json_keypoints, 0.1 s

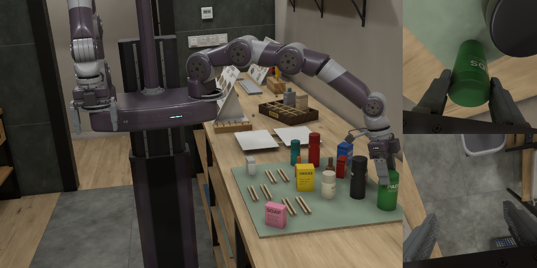R 307 -166 316, 0 0 -100, 0 100 0, 94. L 429 674 111, 17 17 -97, -70 71 0, 55. Base. Camera 1516 21 705, -94 9 -34, 12 99 -7
{"right": {"points": [307.4, -165.5, 436.0, 307.2, -222.6, 316.0, 307.2, -108.6, 315.9]}, "left": {"points": [407.8, 653.7, 227.8, 402.4, 701.3, 111.6, 454.9, 647.6, 111.4]}, "base": [0.0, 0.0, 0.000]}

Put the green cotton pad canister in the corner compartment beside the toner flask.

{"right": {"points": [307.4, -165.3, 436.0, 307.4, -222.4, 316.0, 307.4, -108.4, 315.9]}, "left": {"points": [406.1, 655.8, 239.2, 402.7, 701.1, 122.9, 451.0, 651.8, 122.8]}, "base": [0.2, 0.0, 0.000]}
